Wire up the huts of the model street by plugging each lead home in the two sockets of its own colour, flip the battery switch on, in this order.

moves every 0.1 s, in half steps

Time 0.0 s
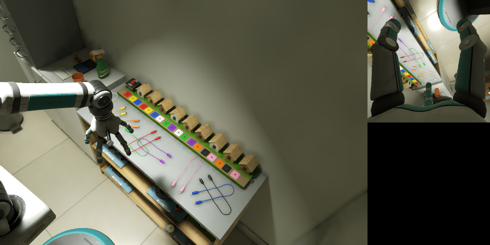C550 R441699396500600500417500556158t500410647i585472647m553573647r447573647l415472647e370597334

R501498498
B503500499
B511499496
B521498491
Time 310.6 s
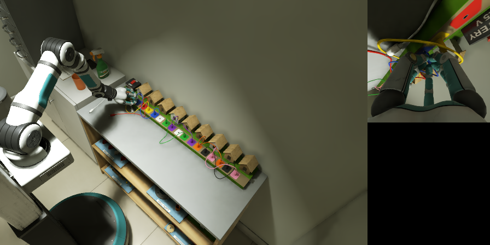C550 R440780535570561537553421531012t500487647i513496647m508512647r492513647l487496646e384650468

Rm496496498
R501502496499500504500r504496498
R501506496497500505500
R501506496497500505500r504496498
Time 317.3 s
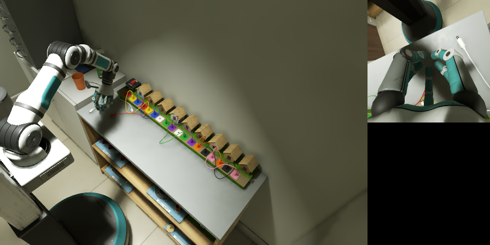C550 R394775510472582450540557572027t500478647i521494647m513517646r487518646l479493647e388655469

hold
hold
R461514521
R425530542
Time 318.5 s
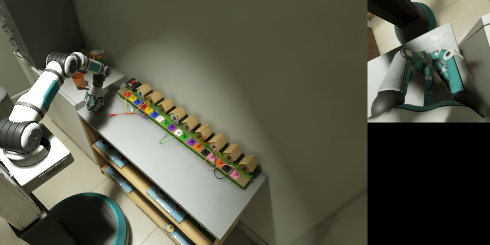C550 R375790522472582450540557572025t500478647i521494647m512515645r487516645l479493647e378672476

Rm501503501r500502501
Rr500503502
R499502496m501504502
Rm502505502r500504502
Rt500502500i498500500m500503502r500503502l502500500
Rt500506500i495501500m498499502r502499502l505501500
Rm498499501r503499501
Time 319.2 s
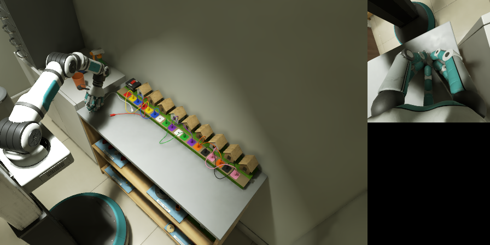C550 R375790522472582451540557572020t500482647i518494647m511514646r488514646l482494647e378673476

Rt500506500i495502500m497498501r503498501l505502500
Rt500502499
Rt500503498i495502497m497497498r503498498l505502497
Rt500503497i495502496m497497497r504497497l505502496
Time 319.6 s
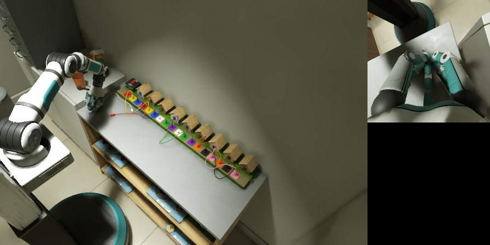C550 R375791522472582450540557572012t500486646i513496646m509511646r490511646l487496645e378673476

Rt500504498i495502497m496496497r504496497l505502497
Rr504497498l503501499
hold
hold
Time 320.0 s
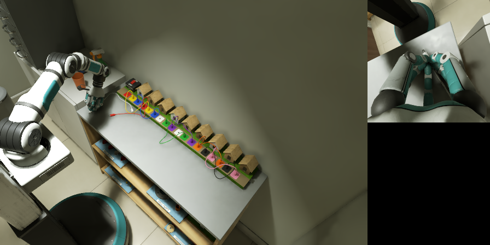C550 R375791521472582450540557572010t500488645i511496644m509510645r491510645l489496645e378673476

R501488498
R501474498
R501452504502500499500
R504432509506500500500
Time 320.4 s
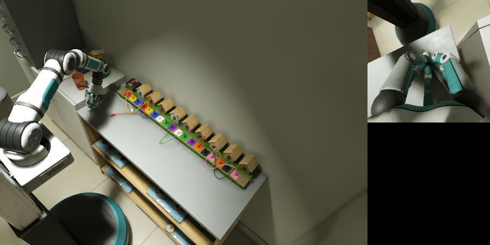C550 R375784522473583451541556572010t500488645i511497645m509510645r491510645l489496645e378669475

R504404516511500499500
R505384520513500497500
R504372524515500498500
R504370524515500498500
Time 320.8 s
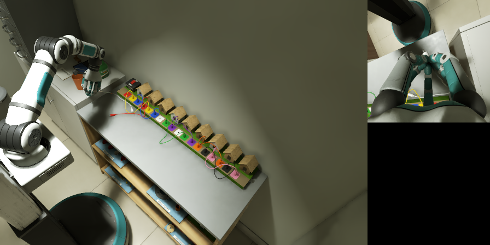C550 R376760528474588460541548578010t500488645i511497645m509510645r491510645l489496645e377650470

R506368526518500496500
R503370528520500495500
R503370528522500495500
R502374523521500497500
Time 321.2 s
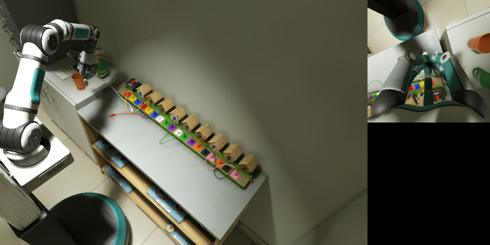C550 R377733534477594474543534584010t500488645i511497645m509510645r491510645l489496645e375633460

R502388517519498497500
R501408511515498498500
R500416506515500498500
R501418504515500498500
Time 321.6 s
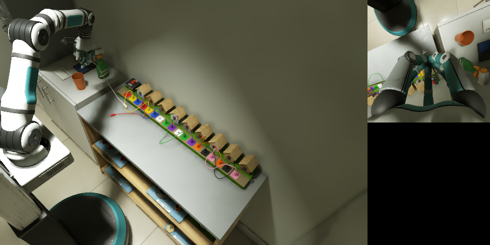C550 R377713538479597486543522588010t500488645i511497645m509510645r491510645l489496645e374622451

R501416498513500497500
R499416496513500497500
R498416491515500498500
R497416487513500497500
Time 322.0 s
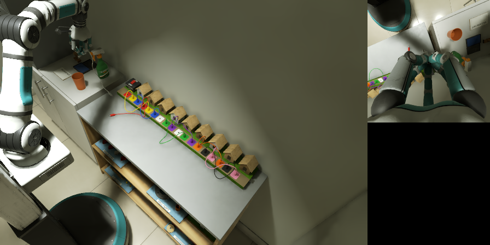C550 R377696537481598496543512589010t500488645i511497645m509510645r491510645l489496645e372614442

R498418485513500499500
R498422483513500499500
R497426479513500497500
R496432476511500497500
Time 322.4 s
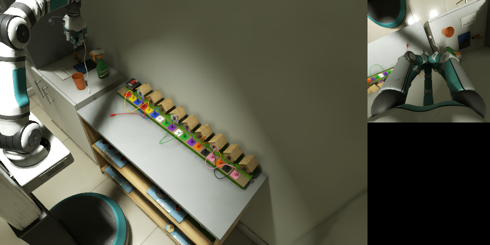C550 R376679534482598505543503590010t500488645i511497645m509510645r491510645l489496645e370608432

R495440478509500498500
R497450481508500500500
R498456483506500500500
R498464483506500500500
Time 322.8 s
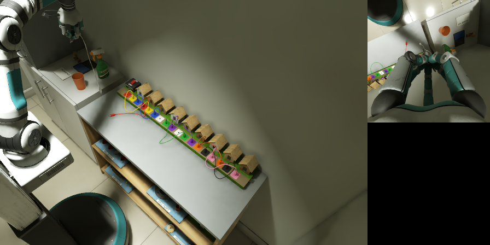C550 R376669531483598511543498590010t500488645i511497645m509510645r491510645l489496645e369604424

R499478489
hold
hold
hold
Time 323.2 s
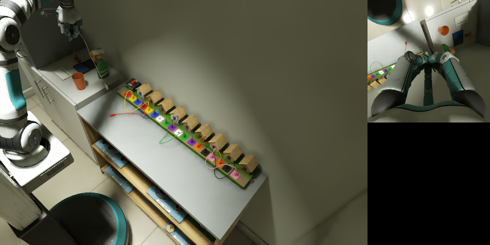C550 R376668531483598512543497590010t500488645i511497645m509510645r491510645l489496645e368603423

hold
hold
hold
hold
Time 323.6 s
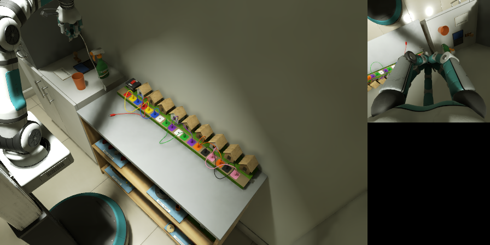C550 R376668530483598512543497590010t500488645i511497644m509510645r491510645l489496645e368603423

hold
hold
hold
hold
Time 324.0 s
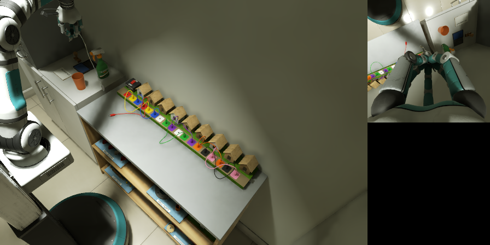C550 R376668531483598512543497590010t500488645i511497645m509510645r491510645l489496645e368603423

hold
hold
hold
hold
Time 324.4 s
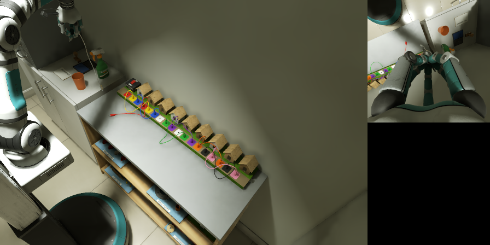C550 R376668531483598512543497590010t500488645i511497644m509510645r491510645l489496645e368603423

hold
hold
hold
hold
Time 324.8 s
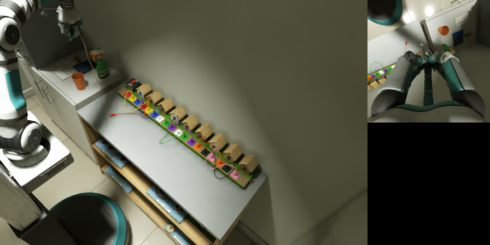C550 R376668531483598512543497590010t500488645i511497645m509510645r491510645l489496645e368603423

hold
hold
hold
hold
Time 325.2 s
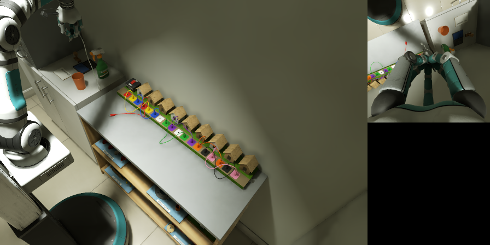C550 R376668531483598512543497590010t500488645i511497644m509510645r491510645l489496645e368603423

hold
hold
hold
hold
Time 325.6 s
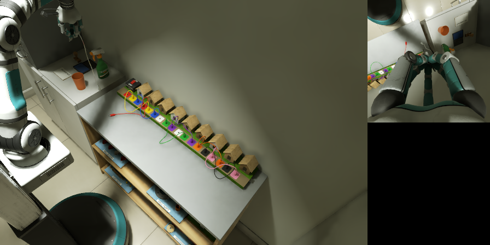C550 R376668531483598512543497590010t500488645i511497645m509510645r491510645l489496645e368603423

hold
hold
hold
hold
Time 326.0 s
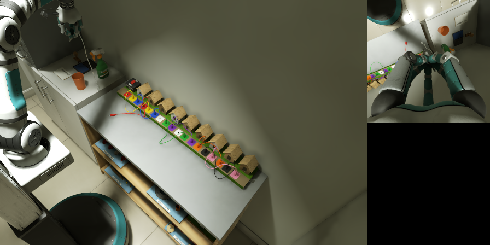C550 R376668531483598512543497590010t500488645i511497645m509510645r491510645l489496645e368603423

hold
hold
hold
hold
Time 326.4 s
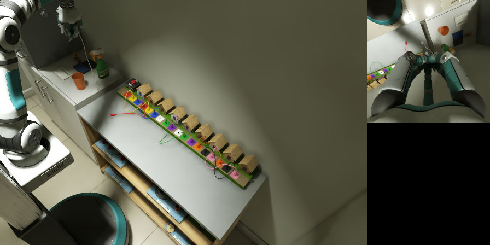C550 R376668531483598512543497590010t500488645i511497645m509510645r491510645l489496645e368603423

hold
hold
hold
hold
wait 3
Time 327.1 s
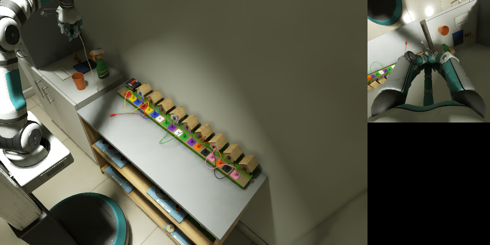C550 R376668531483598512543497590010t500488645i511497645m509510645r491510645l489496645e368603423

R517498467498504499500
R537500437496510501500
R555502409494516500500
R565504395493520502500
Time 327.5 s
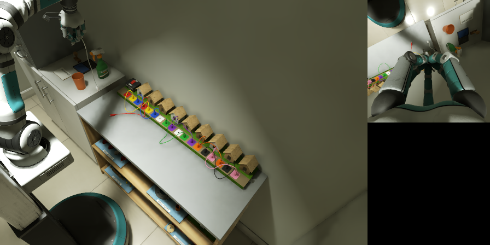C550 R382668520483598510549499587010t500488645i511497645m509510645r491510645l489496645e369600414

R569504386493522502500
R570506384491524502500
R570510384491526502500
R571518388491528502500
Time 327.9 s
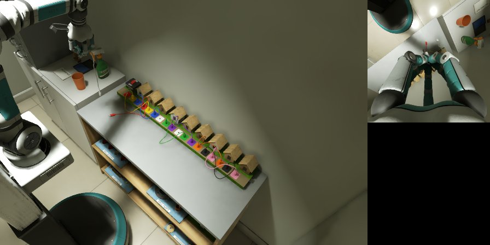C550 R397670496483598508564505577010t500488645i511497644m509510645r491510645l489496645e366597398

R570540398488528505500
R570566415481528509500
R569590435476526514500
R567606449473524518500
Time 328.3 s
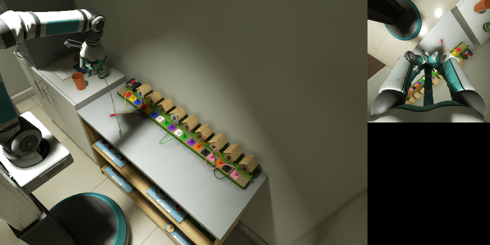C550 R411683477477597501577518561010t500488645i511497644m509510645r491510645l489496645e368597397

R567610456475522518500
R571608459478520519500
R578604464491518518500
R583604468506514516500
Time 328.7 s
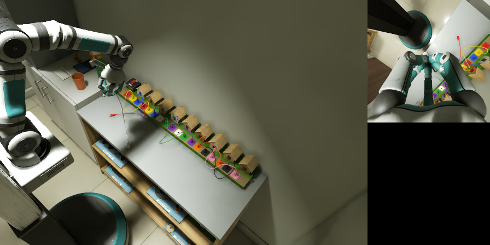C550 R426707469462592492581538545010t500488645i511497644m509510645r491510645l489496645e385602411

R583602466524508512500
R583600466539502508500
R581598465552498497500
R581598467558496484500
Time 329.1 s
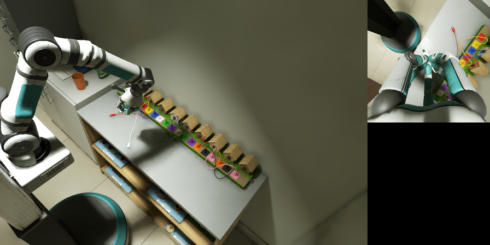C550 R444729463456588516580531552010t500488645i511497644m509510645r491510645l489496645e403610413

R581590474555492471500
R585582483550490459500
R590568495540484449500
R596556504530482440500
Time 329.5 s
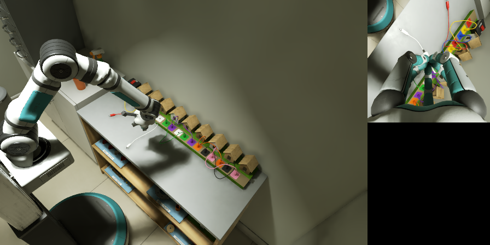C550 R463747460475586545577490562009t500488645i511497644m509510645r491510645l489496645e415616409

R604550513519478435500
R611550517509476432500
R616550522502476436500
R615552526496480443500
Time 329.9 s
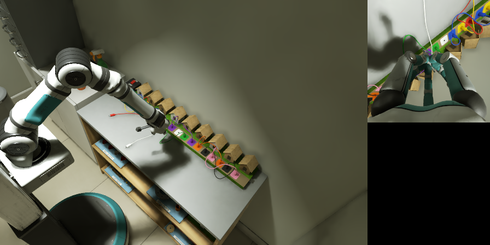C550 R487759464506586551553453571009t500488645i511497644m509510645r491510645l489496645e424624411

R598558538493482457500
R574564550493486471500
R548560552496490482500
R529548547501492490500
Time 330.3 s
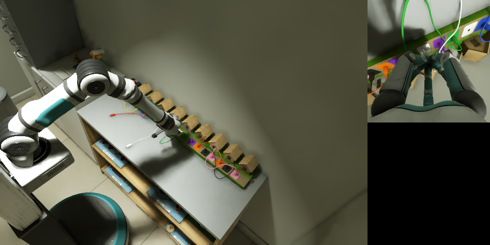C550 R504773472519585549534447578009t500488645i511497644m509510645r491510645l489496645e433639418

R514526533
hold
R499496504
hold
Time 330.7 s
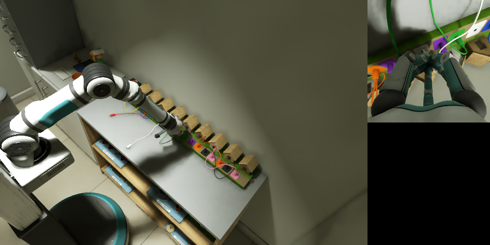C550 R506776476520584550531446578009t500488645i511497644m509510645r491510645l489496645e435644420

hold
hold
hold
R498496501
hold
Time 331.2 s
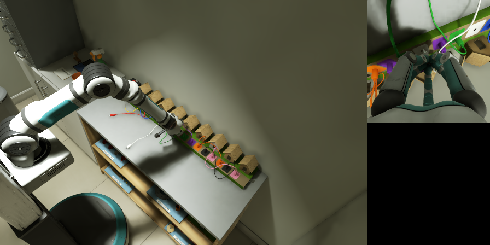C550 R506776477520584550531446578009t500488645i511497644m509510645r491510645l489496645e435644420

R498498501
hold
R498498499
R500498500
R510502501499498498500
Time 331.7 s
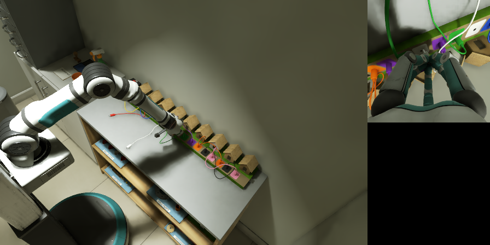C550 R506776477520584550531446578009t500488645i511497644m509510645r491510645l489496645e435644420

R517508505
R515510506
R509508506
R505504503
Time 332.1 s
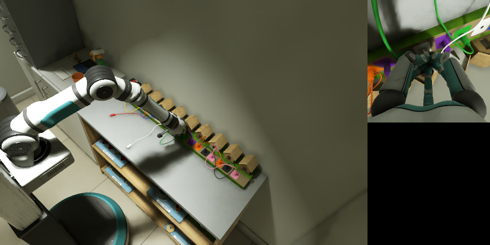C550 R509778478521584550530446579009t500488645i511497644m509510645r491510645l489496645e436647421

R503504503502500499500
R499502498514500495500
R496502491523500492500
R495502486528500487500
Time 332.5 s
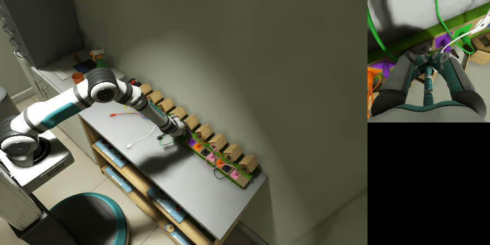C550 R510779478524577559527437573009t500488645i511497644m509510645r491510645l489497644e437648420

R495506486533500486500
R495506486532500488500i498500499
R494508484528500489500
R493510486516500494500t500501500
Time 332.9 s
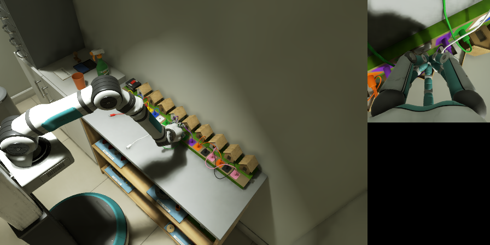C550 R509780476530561573520421558009t500489645i511497644m509510645r491510645l489499644e441652415

R493510488502500501500
R491508494
hold
hold
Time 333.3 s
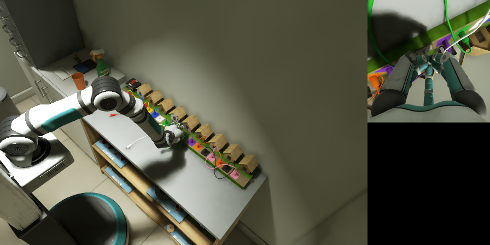C550 R509780475530562573521421558011t500489645i511497644m509511645r491512646l490498644e442653414

R498502499502500501500
R498496499504500499500
R498492499504500499500
R498488499
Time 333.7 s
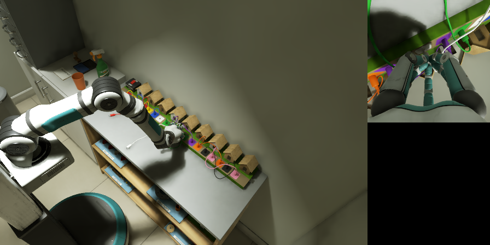C550 R509779475531560574520420556009t500488645i511496644m509510645r491510645l490498644e442653414

Rt500502499
Ri498501499
hold
R498498499
R498498501498500501500
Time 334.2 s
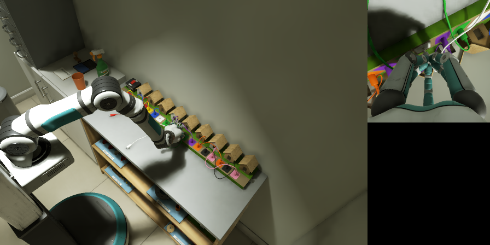C550 R509778475531560574520420556009t500489645i511496644m509510645r491510645l490498644e441652414

R497496503488500505500
R498494508477500510500
R497492510470500513500
R500492508468500512500
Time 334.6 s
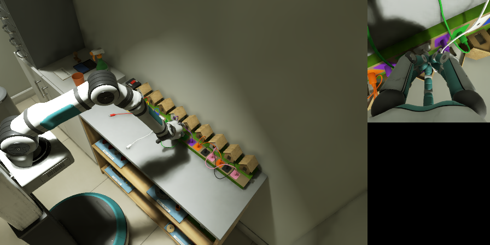C550 R508778476525574563526432569009t500489645i511496644m509510645r491510645l490497644e439648417

R500492508470500511500
R500492506473500509500
R502496507481500508500
R507502506
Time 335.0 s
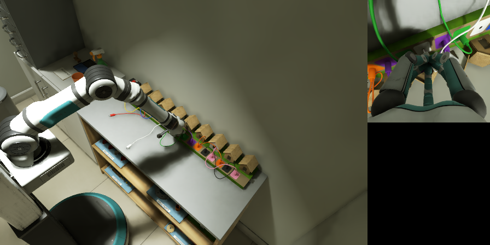C550 R509778478521584550529446579009t500489645i511496644m509510645r491510645l490497644e436646421

R503504503
hold
R498498499
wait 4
R497500497
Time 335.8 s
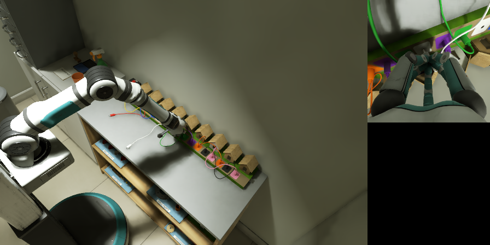C550 R510778478520584550530446579009t500489645i511496644m509510645r491510645l490497644e436647421

hold
hold
hold
R501500502
R503502503501500498500
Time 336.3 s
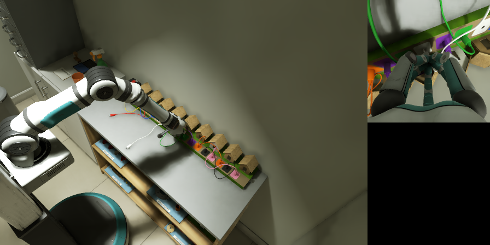C550 R510779478520584550530446579009t500489645i511496644m509510645r491510645l490497644e437648421

R500502500510500494500
R497502495521500491500
R497502489530500489500
R497504487532500488500
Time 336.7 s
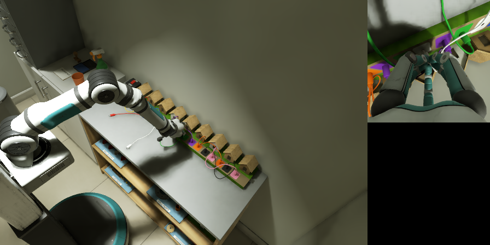C550 R510779478526574562526433569009t500489645i511497644m509510645r491510645l489498644e438649419

R496506484532500488500
R494508484528500489500
R493508486519500492500
R491508487505500497500
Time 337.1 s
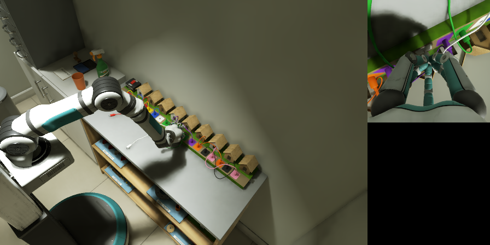C550 R509780475530561573521421557010t500489645i511497644m509511645r491510645l490498644e442653414

R492506492498500501500
hold
hold
hold
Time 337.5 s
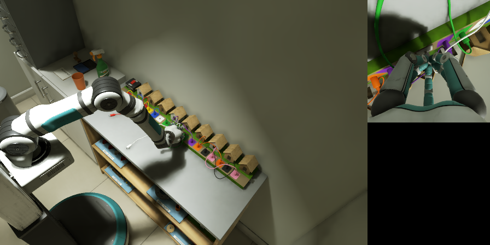C550 R509780475530562573521421558010t500489645i511497644m509511645r491511646l490498644e442653414

R496506499495500503500
R496510499491500504500
R496512499489500503500
R496514499491500504500
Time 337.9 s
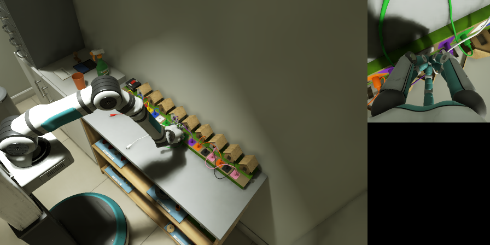C550 R509781474529566570522425562011t500489645i511497644m508512646r491512646l490498644e441653415

R494516498493500504500
R494520498
R496516501
R497512503
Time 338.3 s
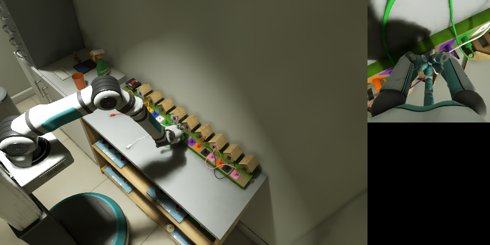C550 R508783474529567568523426563012t500489645i511498644m509513646r491513646l490498644e441653415

hold
hold
hold
R498502501502500501500t500500499i499499500m497495498r503495498l500499500
R498496501504500499500t500496501i503498501m500499499r500499499l496497501
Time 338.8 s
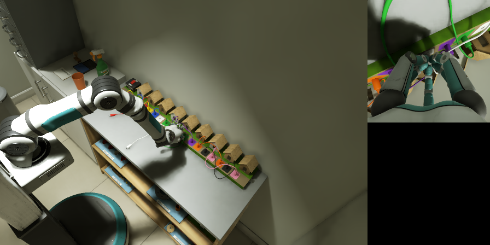C550 R509782475529566569523425562011t500488645i511497644m509512646r491512646l489497644e441653415

R499494502506500500500t500491501i508496502m503504500r498504500l491496502
R498492501506500500500t500491502i510496502m504506501r497506501l490496503
Rt500493501m504507501r497507501l491497502
R498496499501498498500i504499501m503504501l493497502
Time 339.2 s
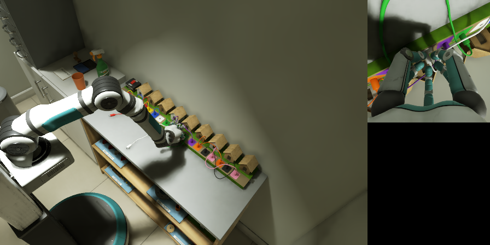C550 R508781475530563571522423559026t500479647i520493646m512518646r488517646l481494646e441653415

Rm501501500r499502500l494498501
R501498498500500500500
Rl495499501
hold
hold
